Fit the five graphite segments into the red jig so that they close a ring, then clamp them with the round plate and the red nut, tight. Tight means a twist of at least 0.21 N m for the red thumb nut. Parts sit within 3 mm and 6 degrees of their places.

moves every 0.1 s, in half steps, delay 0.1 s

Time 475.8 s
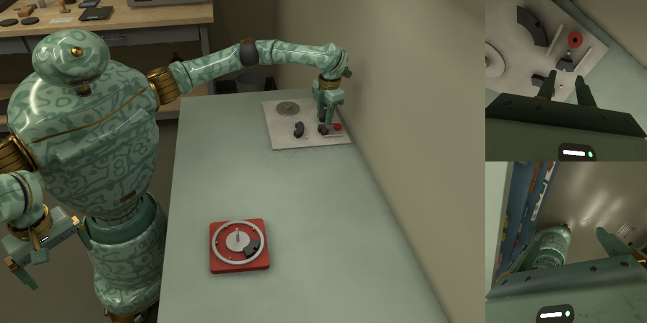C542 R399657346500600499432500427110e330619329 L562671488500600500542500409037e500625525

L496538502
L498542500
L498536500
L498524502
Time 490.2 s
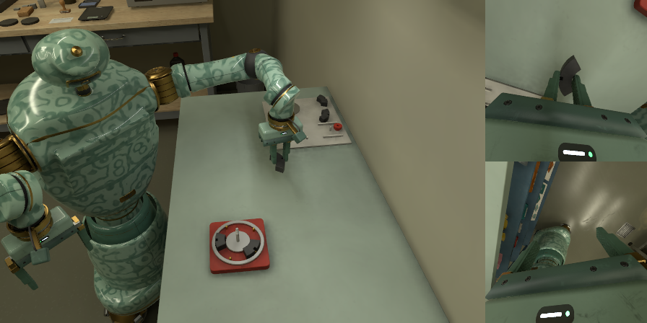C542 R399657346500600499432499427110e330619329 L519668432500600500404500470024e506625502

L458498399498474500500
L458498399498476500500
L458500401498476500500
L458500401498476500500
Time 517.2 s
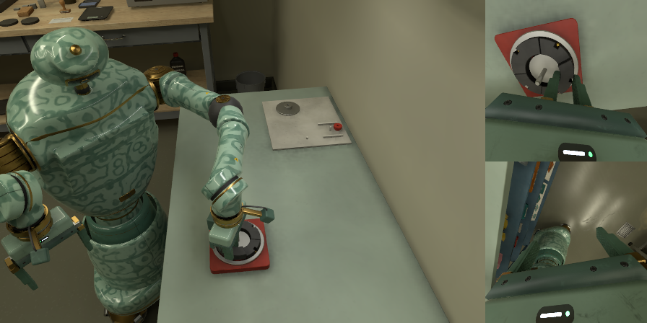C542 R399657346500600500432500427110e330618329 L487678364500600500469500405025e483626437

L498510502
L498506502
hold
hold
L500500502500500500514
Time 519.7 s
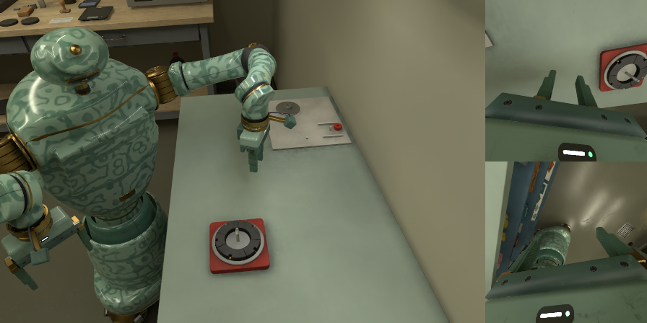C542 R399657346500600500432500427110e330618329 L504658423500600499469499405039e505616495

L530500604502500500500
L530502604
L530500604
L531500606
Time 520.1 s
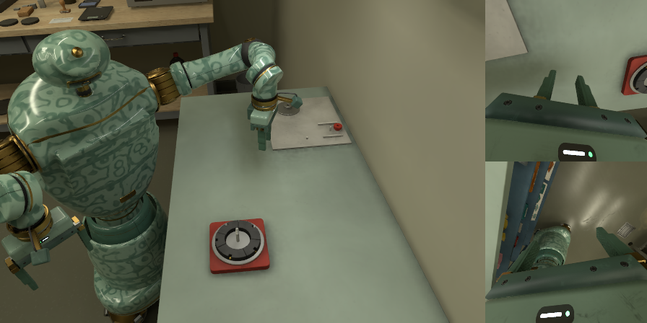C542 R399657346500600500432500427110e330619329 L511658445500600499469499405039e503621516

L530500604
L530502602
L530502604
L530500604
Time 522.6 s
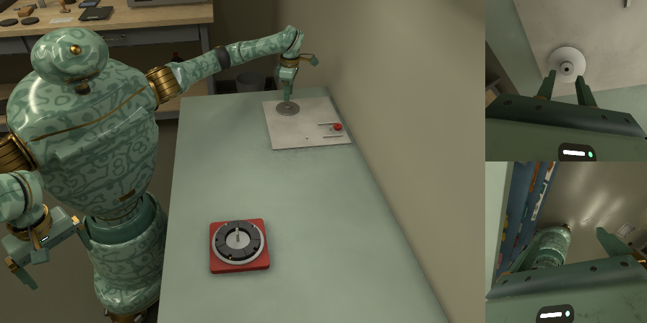C542 R399657346500600499432500427110e330618329 L535673529500600500469500405048e474644556

L500538498
L500530500
L498520500
L498510500
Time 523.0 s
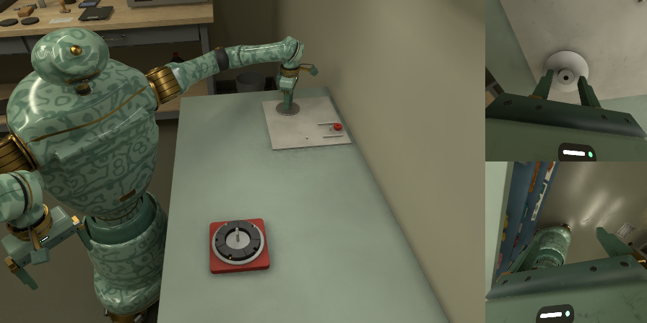C542 R399657346500600499432500427110e330618329 L536682528500600500469500405048e472646557

hold
hold
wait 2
L500498500500500500477
hold
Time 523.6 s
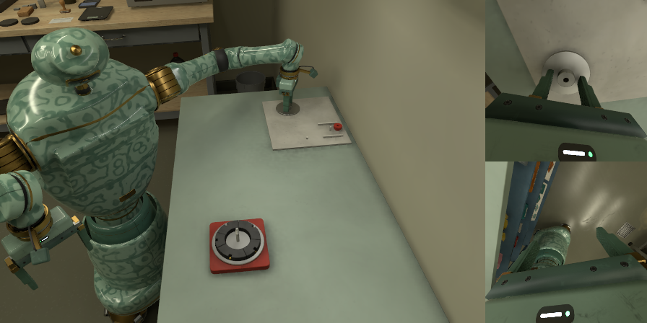C542 R399657346500600499432500427110e330618329 L536683528500600500469500405048e472646557

hold
hold
L500484502
L500456502
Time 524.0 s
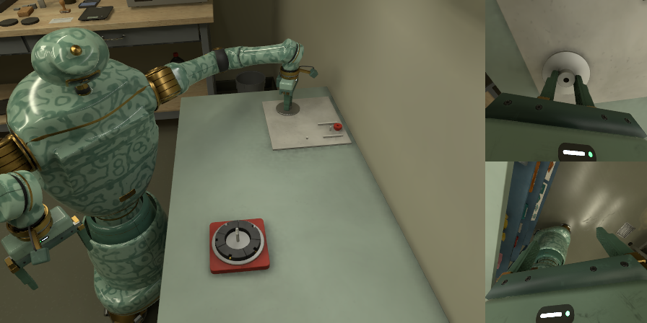C542 R399657346500600499432500427110e330618329 L536683528500600500469500405031e472646557

L495430492500500500504
L490410477
L484414453
L476432426
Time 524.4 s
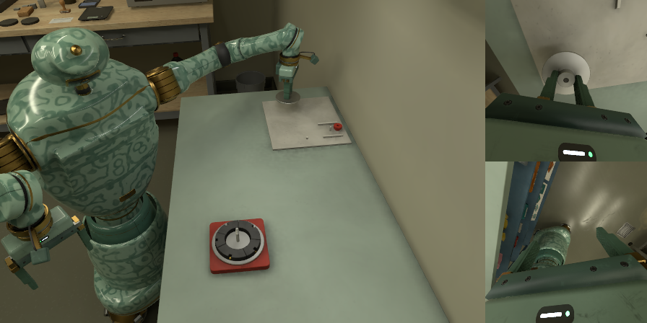C542 R399657346500600499432500427110e330618329 L535667525500600500469500405031e474640556

L470456406
L468478398
L467490394
L467496392
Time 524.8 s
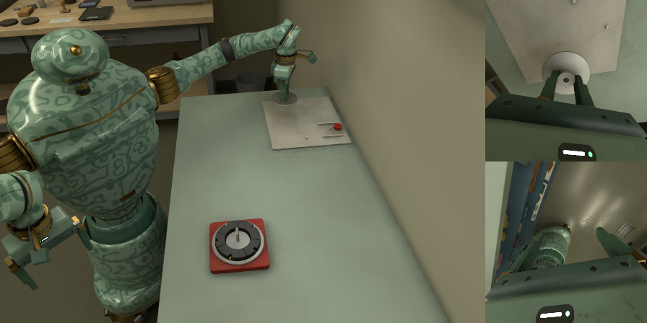C542 R399657346500600499432500427110e330618329 L529659505500600501469501405031e480634552

L465498392
L465498392
L466498394
L466498394e545480440
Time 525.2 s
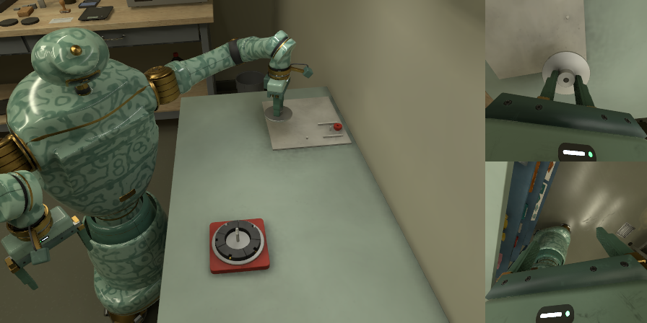C542 R399657346500600499432499427110e330618329 L522659482500600501469501405031e489631542

L465498392e543476430
L465498392
L465500392
L467498394
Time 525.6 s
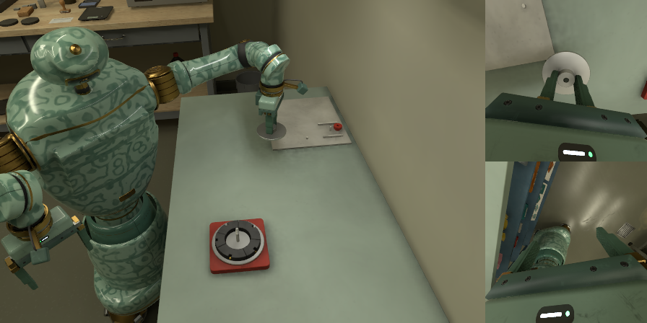C542 R399657346500600499432499427110e330618329 L515659458500600501469501405031e499627527

L466498394
L465498392
L465498392
L467498392
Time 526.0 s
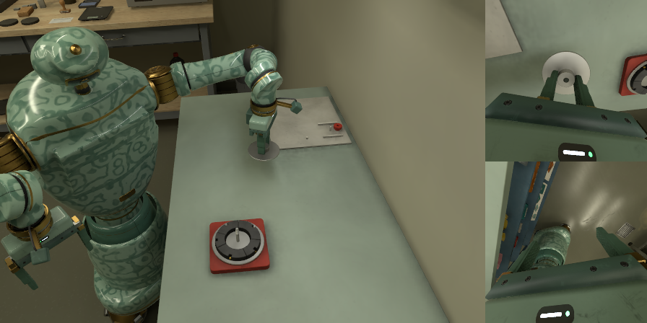C542 R399657346500600499432499427110e330618329 L508659435500600501469500405031e505623507

L467496392
L467496394
L466498394e488496397
L465498392e480498395
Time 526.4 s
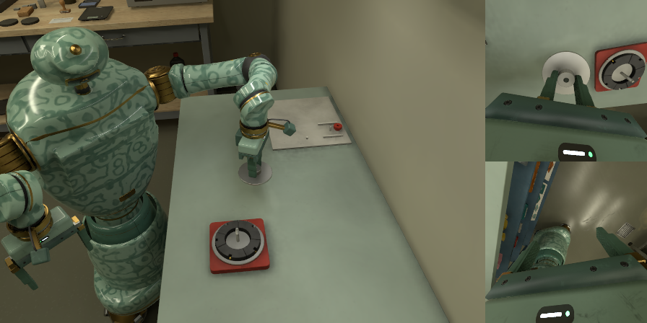C542 R399657346500600499432499427110e330618329 L501659412500600501469500405031e506620485

L467498392e472500396
L467500394
L468504398
L470506404e453514407
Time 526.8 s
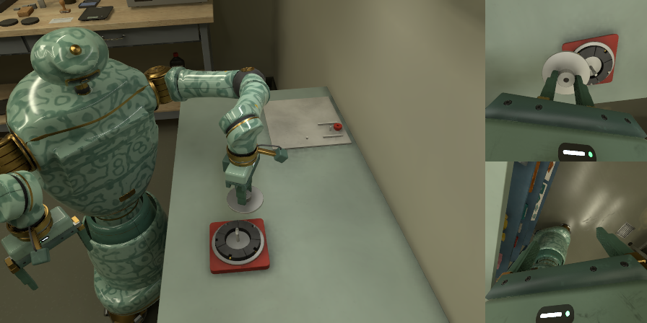C542 R399657346500600499432499427110e330618329 L494659389499600501469501405031e500620462

L476514426
L484522455
L494518480
L498510494
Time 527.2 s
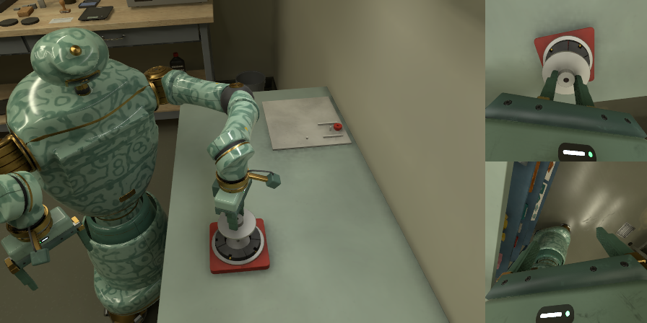C542 R399657346500600499432500427110e330618329 L490663375500600500469500405031e491623446

hold
hold
hold
L500502502
L498508500
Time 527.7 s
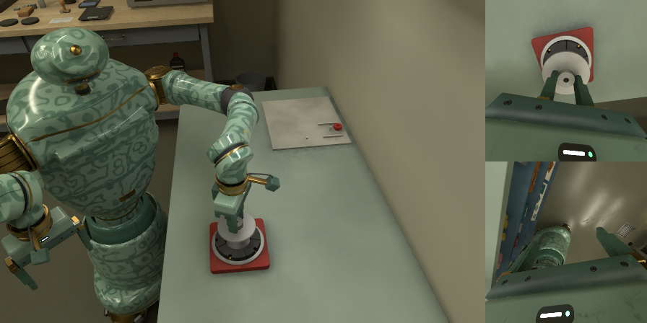C542 R399657346500600500432500427110e330618329 L490664375500600500469500405031e491624446

L498510500
L498508500
L500510502
L500514502
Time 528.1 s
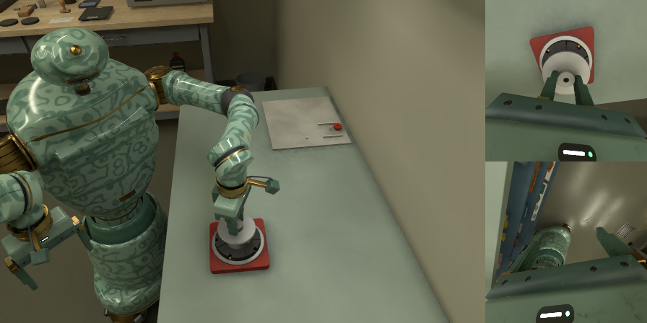C542 R399657346500600500432500427110e330618329 L490666374500600500469500405031e491625446

L500514500
L498510500
L498506502
hold
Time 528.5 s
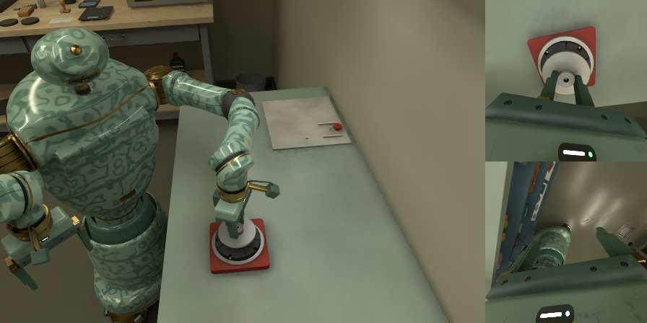C542 R399657346500600500432500427110e330618329 L490670374500600500469500405031e492627446

L500500500
hold
hold
hold
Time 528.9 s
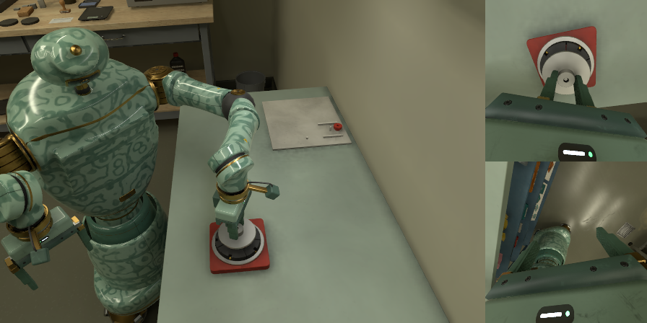C542 R399657346500600500432500427110e330618329 L490670374500600500469500405031e492628446

L498508502
L498520502
L500522502
L500516500
